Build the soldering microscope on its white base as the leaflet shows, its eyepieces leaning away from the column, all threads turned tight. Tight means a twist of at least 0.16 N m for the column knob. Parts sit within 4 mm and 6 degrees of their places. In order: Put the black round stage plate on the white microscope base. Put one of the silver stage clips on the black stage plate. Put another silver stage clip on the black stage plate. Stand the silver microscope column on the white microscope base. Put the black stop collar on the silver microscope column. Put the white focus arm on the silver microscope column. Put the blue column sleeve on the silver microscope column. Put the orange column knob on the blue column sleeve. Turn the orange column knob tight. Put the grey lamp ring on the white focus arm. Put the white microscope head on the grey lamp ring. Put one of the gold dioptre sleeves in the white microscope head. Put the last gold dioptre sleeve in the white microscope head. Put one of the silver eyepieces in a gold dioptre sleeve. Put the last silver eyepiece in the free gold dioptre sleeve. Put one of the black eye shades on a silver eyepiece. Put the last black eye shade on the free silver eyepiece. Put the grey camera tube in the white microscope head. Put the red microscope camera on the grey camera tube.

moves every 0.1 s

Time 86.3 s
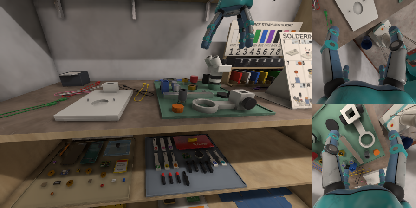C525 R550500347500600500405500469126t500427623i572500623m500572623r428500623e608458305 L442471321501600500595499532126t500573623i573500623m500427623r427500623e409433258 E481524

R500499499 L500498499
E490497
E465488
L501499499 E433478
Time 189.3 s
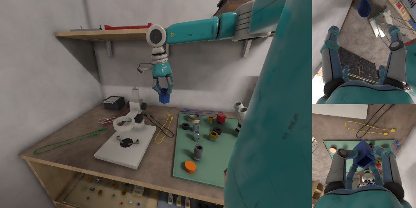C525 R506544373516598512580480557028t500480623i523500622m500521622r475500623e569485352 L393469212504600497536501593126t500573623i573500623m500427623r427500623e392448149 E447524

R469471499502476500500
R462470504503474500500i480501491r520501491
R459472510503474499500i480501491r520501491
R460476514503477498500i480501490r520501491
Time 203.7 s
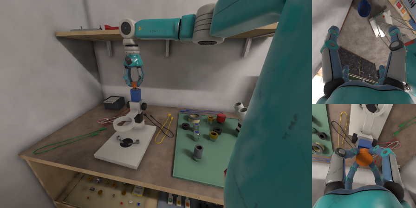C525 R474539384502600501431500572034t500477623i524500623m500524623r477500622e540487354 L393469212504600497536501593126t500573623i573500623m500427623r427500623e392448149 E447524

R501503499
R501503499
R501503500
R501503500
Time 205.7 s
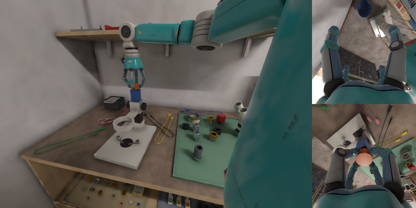C525 R474542384502600501598498482033t500477623i524500623m500524623r477500622e539491354 L393470212504600498536501593126t500573623i573500623m500427623r427500623e392448149 E447524

R501500500500555501500t500516492i477499489m500477488r522499489
R501500500500555501500t500514493i480499490m500480490r519499491
R501499499500555500500t500513495i482499492m500482492r517499493
R501499499500555500500t500514494i480499491m500480491r519499491
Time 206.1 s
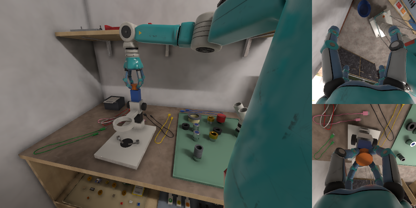C525 R474542384501600500554500416033t500477623i524500623m500523622r477500622e539492354 L393470212504600498536501593126t500573623i573500623m500427623r427500623e392448149 E447524

R501499500501555500500t500513495i482499493m500482493r517499493
R501499500501555500500t500512495i483499493m500483493r516499493
R501499500500555501500
R501500500500555501500e500509498
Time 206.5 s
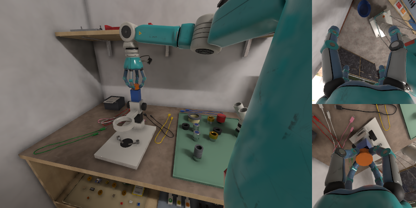C525 R474542384501600501485501401034t500477623i524500623m500524623r477500622e539494353 L393470212504600498536501593126t500573623i573500623m500427623r427500623e392448149 E447524

R501500500500554500500
R501499499500555500500t500513495i482499492m500482492r517499493
R501499499500555500500t500515493i479499490m500479490r519499491
R501500499500555501500t500516493i477499489m500477489r522499490
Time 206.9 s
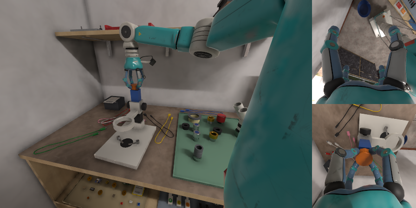C525 R474542384501600501418501443033t500477623i524500623m500524623r477500622e538496353 L393470212504600498536501593126t500573623i573500623m500427623r427500623e393448149 E447524

R501500500500555501500t500512495i483499493m500483492r516499493
R501499500500551500500t500509496i487500495m500487495r512500495
R501499499500532500500t500503499i495500499m500495499r504500499
R501500499500512500500t500499500i501500500m500501500r499500500
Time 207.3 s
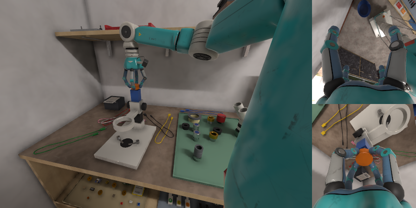C525 R474542384501600501400501508035t500476623i524500623m500524623r476500623e538498352 L393470212504600498536501593126t500573623i573500623m500427623r427500623e393448149 E447524

Rt500498500i502500500m500502500r498500500
Rt500497500i503500500m500503500r497500500
Rt500496500i504500500m500504500r496500500
Rt500495500i505500500m500505500r495500500
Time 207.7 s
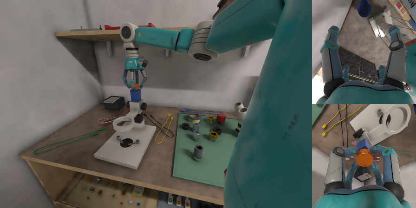C525 R474542384501600500400501509043t500472623i528500623m500528623r473500623e538498352 L393470212504600497536501593126t500573623i573500623m500427623r427500623e392448149 E447524

R500498500500498500500
R500497500500488500500m500502500r497500500
R501498499500475500500t500499500
R501498499500462500500
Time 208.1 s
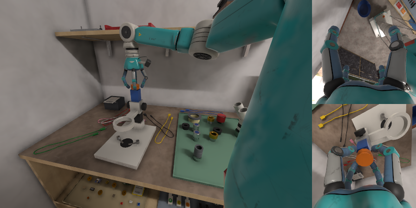C525 R474542384502600500401502483048t500469623i531500623m500531623r469500623e538497352 L393470212504600497536501593126t500573623i573500623m500427623r427500623e393448149 E447524

R500499499500452500500
R500498500500448500500
R501498500500447500500
R501498500500447500500
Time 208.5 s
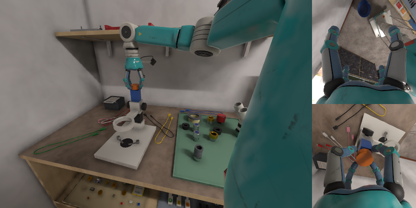C525 R474542384501600501441501419048t500469623i531500623m500531623r469500623e539495353 L393470212504600498536501593126t500573623i573500623m500427623r427500623e393448149 E447524

R501499499500446500500
R500499499500447499500
R500499499500447499500
R500498499500447500500
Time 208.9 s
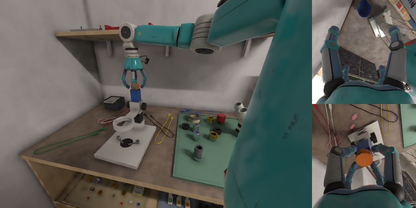C525 R474542384502600501516501401048t500469623i531500623m500531623r469500623e539493353 L393470212504600498536501593126t500573623i573500623m500427623r427500623e393448149 E447524

R501498500499447500500
R501498500499447500500
R501499499500447500500
R501499499500447500500
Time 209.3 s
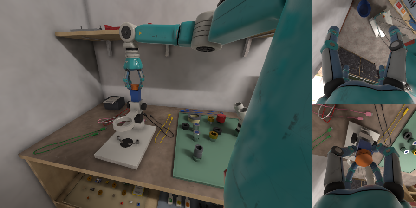C525 R474542384501600501582499443048t500469623i531500623m500531623r469500623e539492354 L393470212504600498536501593126t500573623i573500623m500427623r427500623e392448149 E447524

R500498499500447500500
R501498499500447500500
R501499499500447500500
R501499499500447500500e500502500
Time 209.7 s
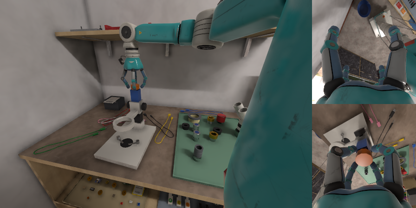C525 R474542384501600501600499508048t500469623i531500623m500531623r469500623e539490354 L393470212504600498536501593126t500573623i573500623m500427623r427500623e392448149 E447524

R501498499500446499500
R501499499500447499500
R501498500499447500500
R501499500499447500500
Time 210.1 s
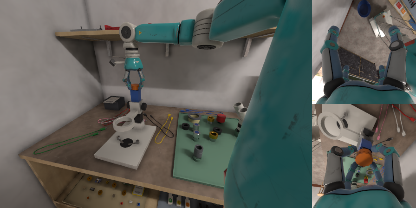C525 R474542384501600500556499583048t500469623i531500623m500531623r469500623e539490354 L393470212504600498536501593126t500573623i573500623m500427623r427500623e392448149 E447524

R501499500500447500500
R501498499500447500500
R501498499500447500500
R501498499500446500500
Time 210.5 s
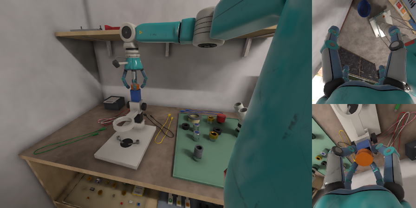C525 R474542384501600501480499598048t500469623i531500623m500531623r469500623e540489354 L393470212504600497536501593126t500573623i573500623m500427623r427500623e392448149 E447524

R501499499500446499500
R501499500500447499500
R501499500499450500500t500503500i496500500m500497500r503500500
R501498500499467500500t500504500i495500500m500495500r504500500
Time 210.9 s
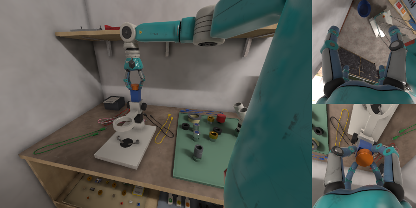C525 R474542384501600500419501559046t500471623i530500623m500530623r470500623e540488354 L393470212504600498536501593126t500573623i573500623m500427623r427500623e392448149 E447524

R500498500500487500500t500504500i495500500m500495500r504500500
Rt500504500i495500500m500495500r504500500
Rt500504500i496500500m500496500r504500500
R501499499t500502500i496500499m500496499r503500500
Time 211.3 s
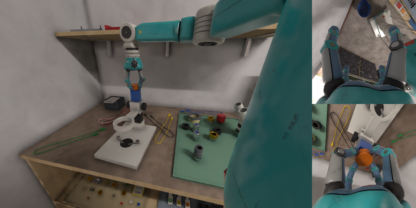C525 R474542384501600500416501554037t500475623i525500624m500525623r475500623e540488354 L393470212504600498536501593126t500573623i573500623m500427623r427500623e392448149 E447524

Rt500506498i489500496m500489496r509500497
R501499499500502500500t500510496i484500493m500484493r514500494
R501499499500512500500t500509496i486500494m500486494
R501498499500525500500t500507497i487500495r511500496
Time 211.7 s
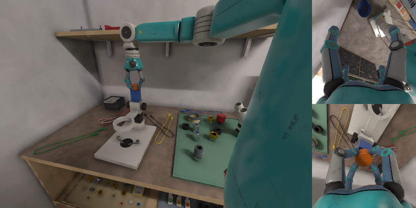C525 R474542384501600500423501564034t500476622i524500623m500524623r476500622e540488354 L393470212504600497536501593126t500573623i573500623m500427623r427500623e393448149 E447524

R501498499500539500500
R501498500501548500500t500507497r511500496
R501498499501552500500t500508497
R501498499500553501500i487500494r512500495
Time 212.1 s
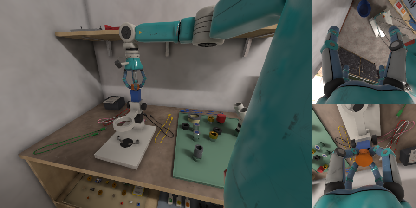C525 R474542384502600501484500599034t500476622i524500623m500524623r476500622e540488354 L393470212504600497536501593126t500573623i573500623m500427623r427500623e393448149 E447524

R501498499500553501500
R501498499501554500500
R500498499501553500500m500486494e499506499
R500498499500553501500t500508496i486500495
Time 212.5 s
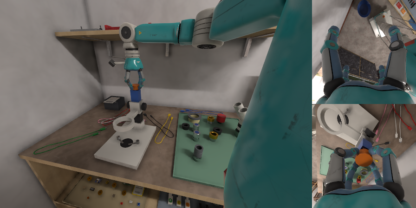C525 R474542384502600501559499581034t500476622i524500622m500524623r476500622e540490354 L393470212504600497536501593126t500573623i573500623m500427623r427500623e393448149 E447524

R501498500500554501500t500509496r513500495
R501498500500554500500
R501498499501553500500i485500494m500485494r514500494
R500498499501553500500
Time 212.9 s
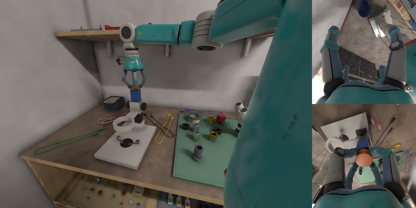C525 R474542384501600501599498514034t500476622i524500622m500524623r476500622e539491354 L393470212504600497536501593126t500573623i573500623m500427623r427500623e393448149 E447524

R501498500500553500500
R501498500500553501500m500484493
R501498500501554501500
R501498499500553500500
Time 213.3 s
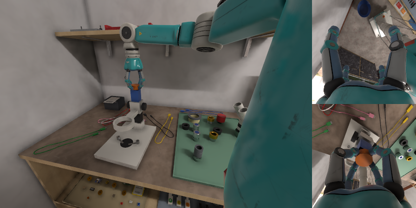C525 R474542384501600501579500439034t500476622i524500623m500524622r476500622e539492354 L393470212504600497536501593126t500573623i573500623m500427623r427500623e392448149 E447524

R500498499500553500500
R500498500500553500500
R501498500501554500500
R501498499501554500500
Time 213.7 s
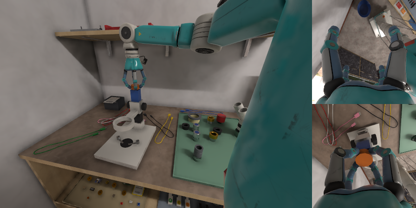C525 R474543384502600501512501401034t500476622i524500623m500524622r476500622e539493353 L393470212504600497536501593126t500573623i573500623m500427623r427500623e392448149 E447524

R501498499500553501500e500507499
R501498500500553501500
R501498500500554500500
R501498499500554500500
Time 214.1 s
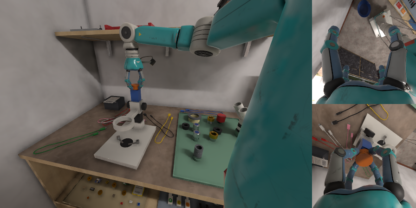C525 R474542384502600500437501422034t500476622i524500623m500524622r476500622e539495353 L393469212504600497536501593126t500573623i573500623m500427623r427500623e392448149 E447524

R501498499501553500500
R501498499501553500500
R501498499500553501500
R501498499500551501500t500508497i488500495m500487495r511500495
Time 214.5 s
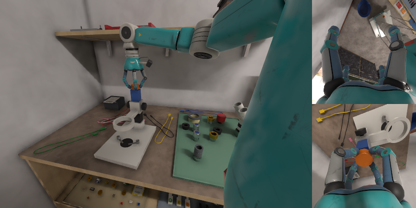C525 R474542384501600500401501489034t500476622i524500623m500524622r476500622e538497353 L393469212504600497536501593126t500573623i573500623m500427623r427500623e393448149 E447524

R501498499500533500500t500503499i495500498m500495498r504500498
R501498499500513500500t500499500i501500500m500501500r499500500
Rt500498500i502500500m500502500r498500500
Rt500497500i503500500m500503500r497500500
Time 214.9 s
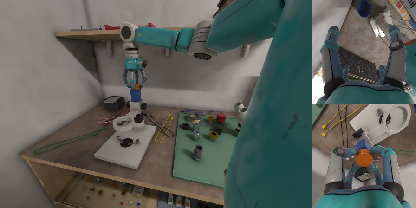C525 R474542384501600500400501510038t500474622i526500623m500526623r474500622e538498352 L393469212504600498536501593126t500573623i573500623m500427623r427500623e392448149 E447524

Rt500496500i504500500m500503500r496500500
Rt500497500i503500500r497500500
Rt500498500i503500500m500503500r497500500
R501498500500489500500t500498500i502500500m500503500
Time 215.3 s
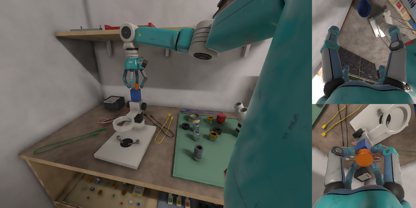C525 R474542384501600500400501510044t500471622i529500623m500529623r471500622e538497352 L393469212504600497536501593126t500573623i573500623m500427623r427500623e392448149 E447524

R501498500500476500500i502500500r498500500
R501499499500463500500t500498501r499500501
R500499499500453500500r499500501
R500498500500448500500
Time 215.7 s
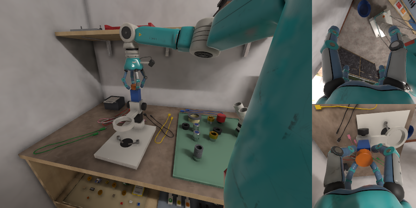C525 R474542384501600501413501451049t500469623i531500623m500531623r469500623e539496353 L393469212504600497536501593126t500573623i573500623m500427623r427500623e392448149 E447524

R501498500500447500500
R501499500500447499500
R500499499500446499500
R500498499500447500500e500500500
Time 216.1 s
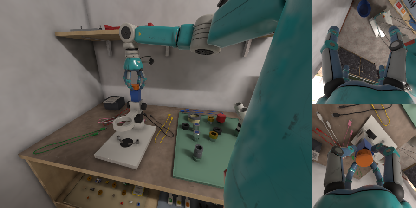C525 R474542384502600501475501403049t500469623i531500623m500531623r469500623e539494353 L393469212504600498536501593126t500573623i573500623m500427623r427500623e392448149 E447524

R501498499500447500500
R501499499499447500500
R500498499499446500500
R500498500500446500500
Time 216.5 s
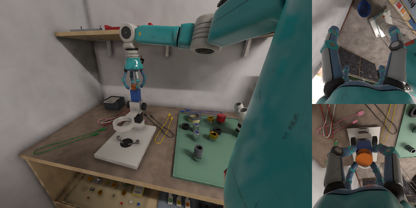C525 R474542384501600500551499414049t500469623i531500623m500531623r469500623e539493353 L393470212504600498536501593126t500573623i573500623m500427623r427500623e392448149 E447524

R501499499500446500500
R501499499500447500500
R501499499500447500500
R501498499500447500500
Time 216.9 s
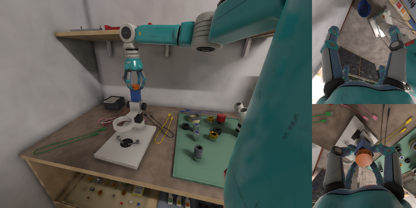C525 R474543384501600500597499477049t500469623i531500623m500531623r469500623e539492354 L393470212504600497536501593126t500573623i573500623m500427623r427500623e392448149 E447524

R501498499500447500500
R501498499500447500500
R501499500500447500500
R501499500500447499500
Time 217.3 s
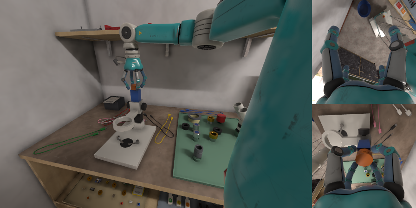C525 R474543384501600501585499553049t500469623i531500623m500531623r469500623e540490354 L393470212504600498536501593126t500573623i573500623m500427623r427500623e392448149 E447524

R501499499500446499500
R501498499499447500500
R501498499499447500500
R501498500500446500500
